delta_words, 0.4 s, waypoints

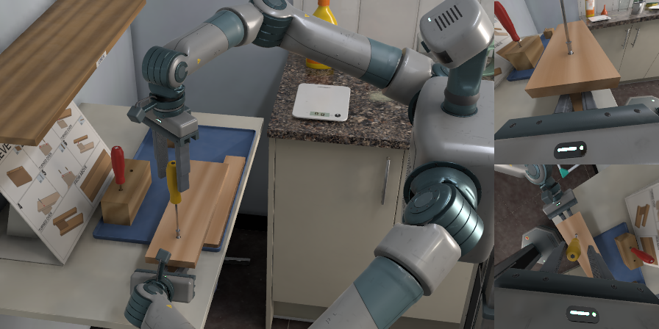R -157 866 1217, 0 100 1, -68 -1 73, 56. L -156 1106 1214, 16 41 90, 99 0 -17, 18. Base. Camera 1136, 0 56 83, 100 0 0

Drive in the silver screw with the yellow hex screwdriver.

R left 1 ccw 59 tipright 1 L down 2 tipnear 1 close 18 B500500500
